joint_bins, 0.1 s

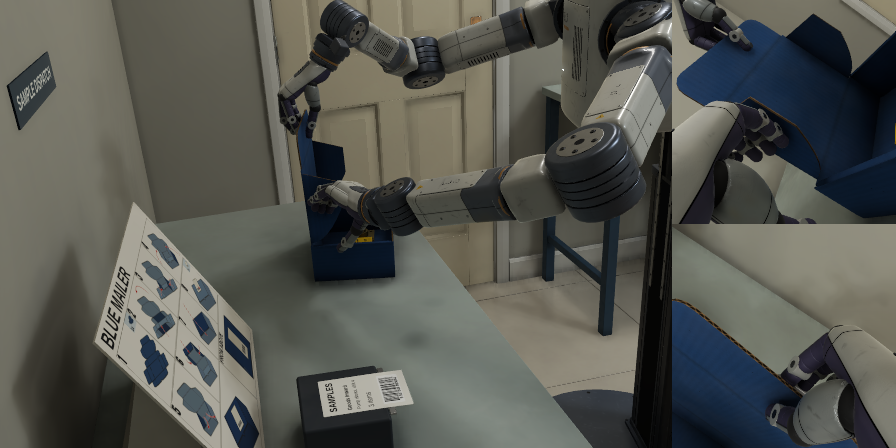R joints 71 15 -56 87 39 -94 48, 643 -32 1060, -3 0 -100, 100 8 -3, 0, tips 15 39 124, 22 52 126, 4 51 124, -13 48 122, -28 49 109. L joints 61 58 -86 100 -1 8 50, 589 141 928, 53 -37 -76, -26 78 -57, 69, tips 16 -4 125, 20 -88 125, 4 -89 126, -13 -89 122, -28 -91 108. Torso joints 723. Base. Camera 513 1348 1440, 6 -92 -39, -100 -2 -9

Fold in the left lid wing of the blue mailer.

128 128 128 128 128 128 128 0 128 128 128 128 127 128 128 128 128 128 128 128 128 128 128 109 123 148 139 129 99 131 187 128 128 128 129 127 128 128 128 128 128 128 128 128 128 128 128 128 128 128
